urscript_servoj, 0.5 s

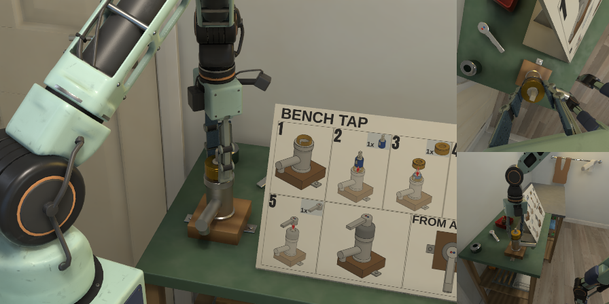R joints 23 48 32 98 -33 44 -111, 550 2 147, 1 1 -100, -71 -71 -1, 51. Torso joints 440. Base. Camera -501 -497 918, 77 35 -54, 40 -91 -2
servoj([0.4060, 0.8326, 0.5566, 1.7045, -0.5810, 0.7685, -1.9287])
rq_move(161)
set_torso([0.440])
set_base([0.000, 0.000, 0.0000])

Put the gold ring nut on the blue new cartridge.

servoj([0.2258, 0.7821, 0.3070, 1.6997, -0.3270, 0.7093, -1.0636])
rq_move(179)
set_base([0.000, 0.000, -0.0001])
